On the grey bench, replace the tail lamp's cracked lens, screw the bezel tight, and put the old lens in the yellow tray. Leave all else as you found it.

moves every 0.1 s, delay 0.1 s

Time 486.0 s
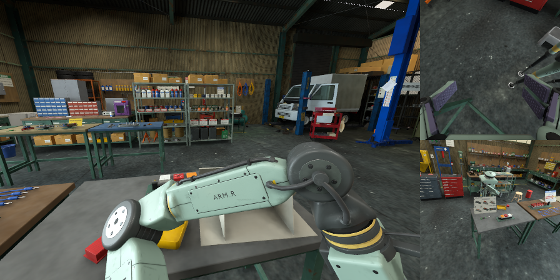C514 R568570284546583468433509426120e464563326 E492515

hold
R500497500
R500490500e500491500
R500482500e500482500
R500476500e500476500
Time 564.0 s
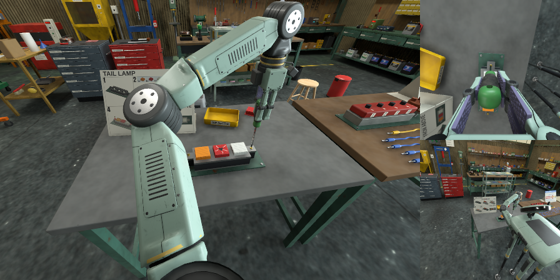C539 R546566372500600502511502401031e475542329 E493540

R500503499500535500500
R500505500499511500500
R500504501500479500500
R500503501501456500500
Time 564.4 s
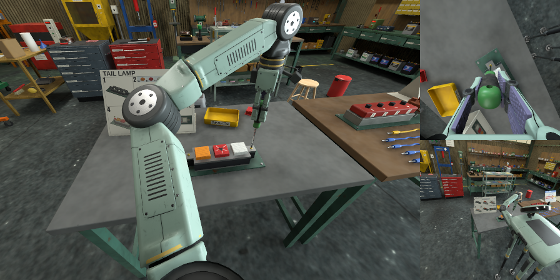C539 R546567372501600501462501407031e474543329 E493540

R500503502500444500500
R500503502500442500500
R500502502500442500500e501491496
R499502501501443500500
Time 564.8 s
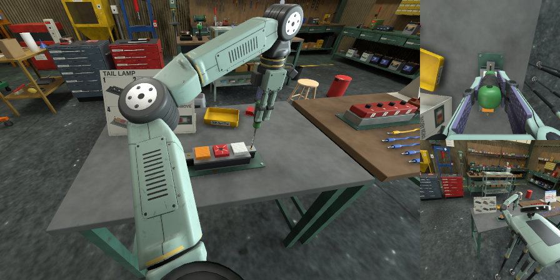C539 R546567372499600501532501405031e474538327 E493540

R499502501501441500500
R499502501500442500500
R499502501500441501500e502491495
R499502501500441501500e501499500
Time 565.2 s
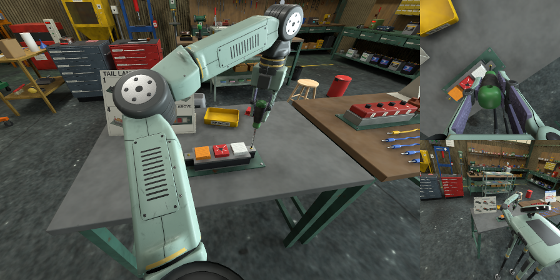C539 R545567373499600500591501458031e475533325 E493540

R499502500500443500500
R498502500500443500500e499502501
R499502500500442500500
R499502500500441501500e500499499
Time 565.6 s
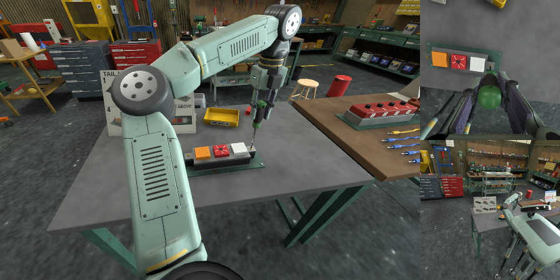C539 R545567373499600499592501539031e475532324 E493540

R499502500500442500500e498502501
R499502500500445500500e498504502
R499502500500465500500
R500502500
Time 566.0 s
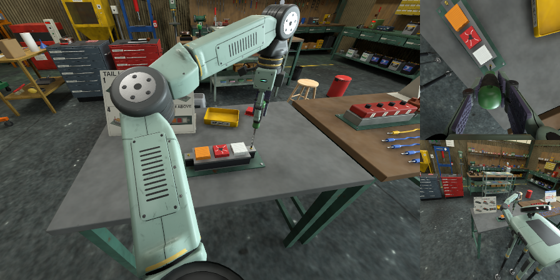C539 R545567373500600498535502594031e474533324 E493540

R500502500500497501500
hold
hold
R500499500
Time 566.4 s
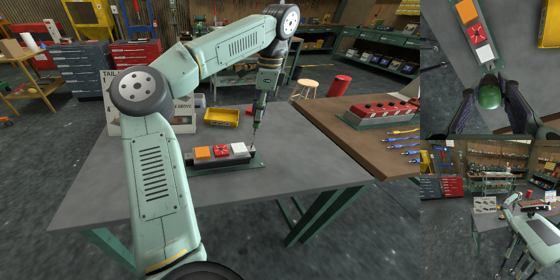C539 R545567372500600498523502597031e474532324 E493540

R500497500500504500500
R500496501500524500500
R500498501500547500500
R501500501500559500500
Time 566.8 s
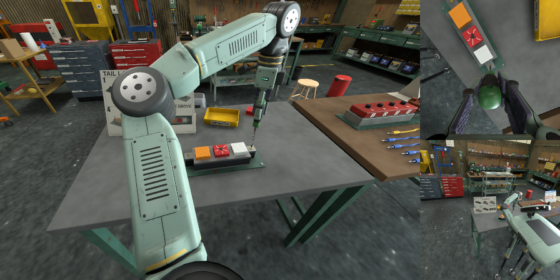C539 R545566373500600498544502590031e475533324 E493540

R501500501500562500500
R501500500500562500500e502516509
R501500499500561501500
R501500500500562500500
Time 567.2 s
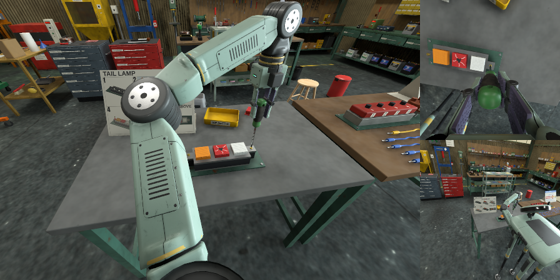C539 R545566373498600500599502512031e476540328 E493540

R501500500500562500500e500502501
R501500500500562500500
R501500499500562500500e498498498
R501500499500562500500e497498498
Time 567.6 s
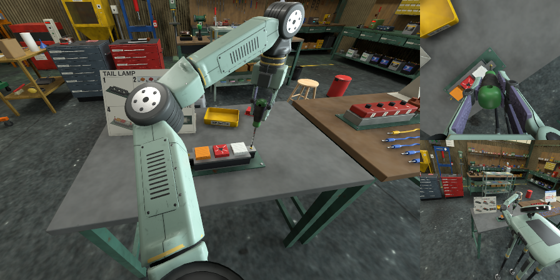C539 R546566373499600501579502439031e476541329 E493540

R500500499500561500500
R500500499500562500500e497501500
R500500499500562500500
R500499499500561500500e499503501
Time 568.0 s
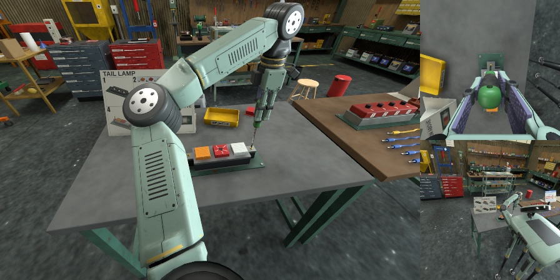C539 R546567372500600502503502400031e475542329 E493540

R500500499500563500500e498499498
R499500500500562501500
R499500499500561500500e498497498
R499501499499562500500
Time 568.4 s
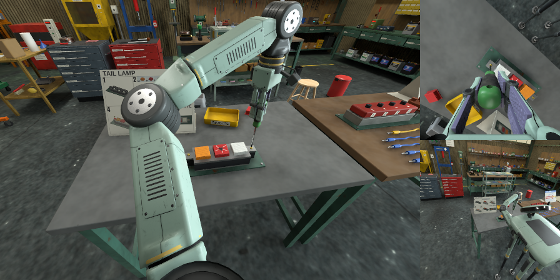C539 R545566372501600502424502435031e474542329 E493540

R499500499500562500500e500501501
R499500500500562500500e500499500
R499500500500557501500
R499502500500536500500
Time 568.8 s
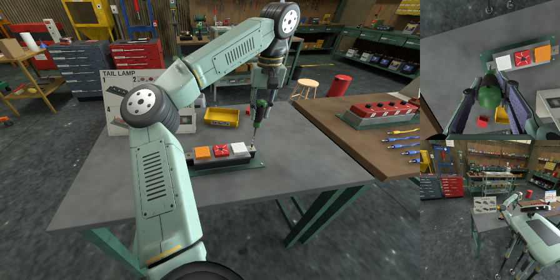C539 R545567372502600500402502518031e474542328 E493540

R500505500500511500500
R501504500500478500500
R501503500500453500500
R501503501500440500500
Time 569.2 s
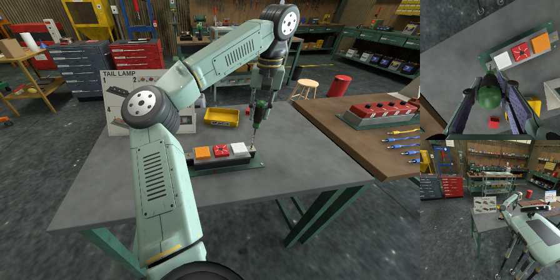C539 R545567372502600500402502518031e474543329 E493540

R501503501500437500500
R501503501500437500500
R501503501500437500500
R501503502500437500500
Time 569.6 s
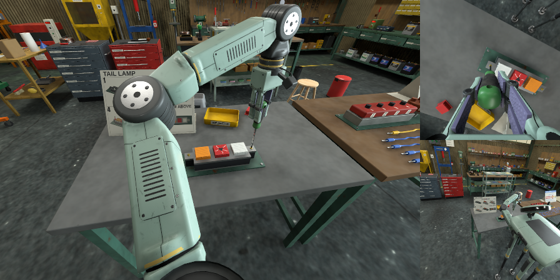C539 R545567372501600501424502435031e473537326 E493540

R501503502500438500500
R500503502501437500500e501498499
R500503501501437500500
R499503502500437500500e501503502
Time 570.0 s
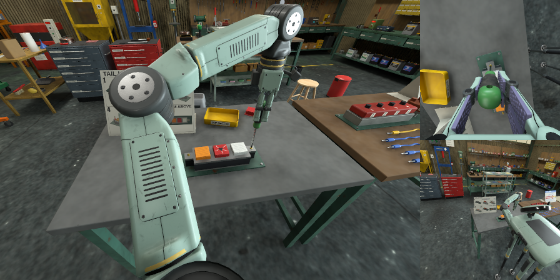C539 R546567372500600502501502400031e474532324 E493540

R499503502500436500500e501500501
R499503502500437500500e501504503
R499503501501437500500
R499503501501437500500e500501501
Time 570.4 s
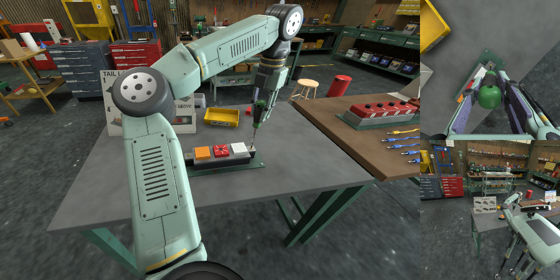C539 R545567373499600501578501438031e475533324 E493540

R499503501500436500500e500501501
R499503501500436500500e500504502
R499503500500438500500e499500500
R499503500500438500500e499498498
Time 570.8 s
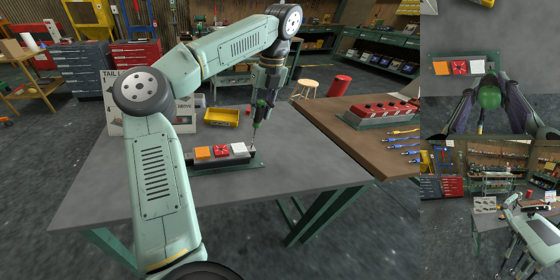C539 R545567373499600500598502522031e475533324 E493540

R499503500500437500500e498501500
R499503500500436500500e498503501
R499503500500441500500
R499503500500462500500
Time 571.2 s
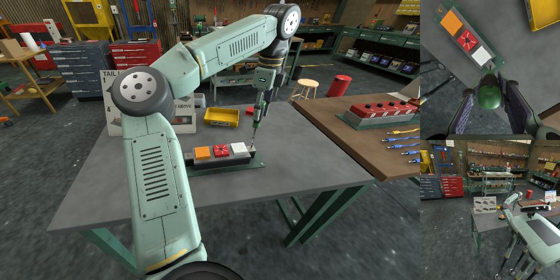C539 R545567373499600498545502589031e475532324 E493540

hold
hold
hold
R500500501
R500497501500503500500
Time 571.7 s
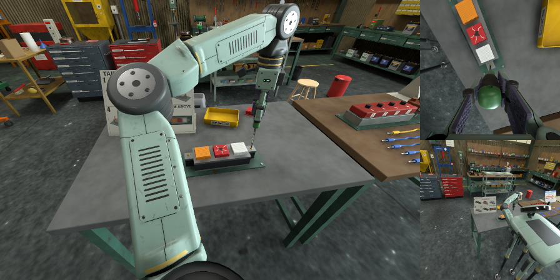C539 R545567372500600498524502597031e474531323 E493540

R500496500500524500500
R500497500500547500500
R501500501500558500500
R501501501500561500500
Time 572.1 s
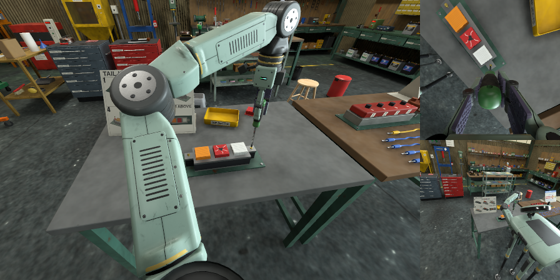C539 R545566373499600498554502584031e475533324 E493540

R501500500500561500500
R501500500500562500500
R501500500500563501500
R501500500500563500500
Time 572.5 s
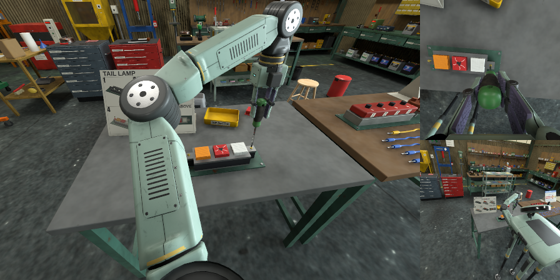C539 R545566373499600499599502512031e476538327 E493540

R501500499500562500500e499505502
R501500500500561500500
R501500499500561500500e498501500
R501500499500562500500e497499498
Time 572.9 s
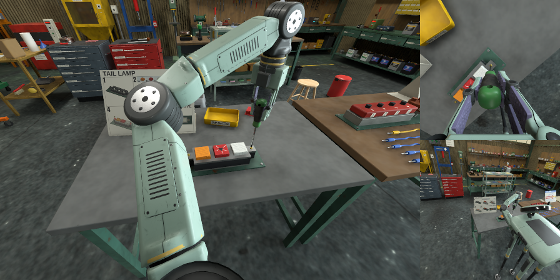C539 R545566373498600501572502430031e476541329 E493540

R500500499500562500500
R500500499500562500500e497499499
R500500499500561500500
R499500499500561500500e498501500
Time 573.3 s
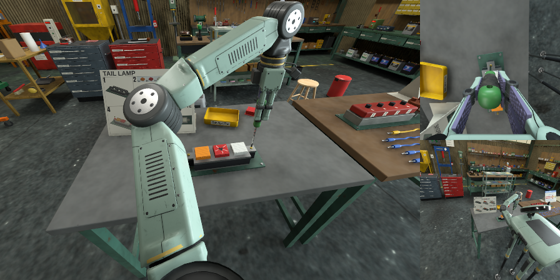C539 R546566372500600502490502400031e475542329 E493540

R499500499500562500500e498499499
R499500500500562501500
R499500499500561500500e500500500
R500501499499561500500e500500500
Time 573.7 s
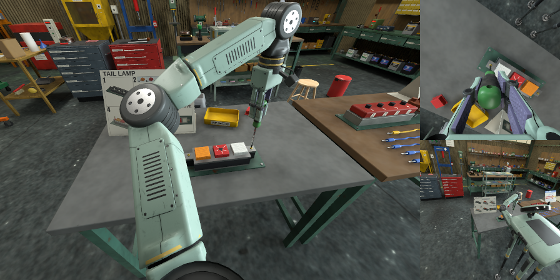C539 R545566372501600502417502444031e474542329 E493540

R499499500500561500500e500498499
R499500500500557500500e500498499
R499503500500538500500
R500504500500511500500
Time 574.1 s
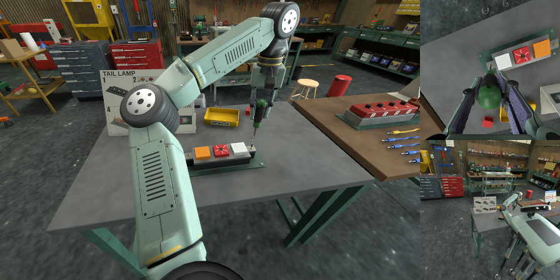C539 R545567372502600500404502527031e473542328 E493540

R501504500500478500500
R501504500500453500500
R501503501500441500500
R501503501500439500500e498490494
